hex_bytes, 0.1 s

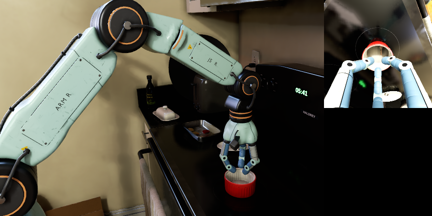R 191 441 708, 0 100 0, -59 0 81, 22, tips 0 -19 146, 16 9 147, -16 9 146. Camera 1435, -3 33 95, 100 8 0

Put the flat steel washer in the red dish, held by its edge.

8048027F2800800800D85800800800800800800800800800
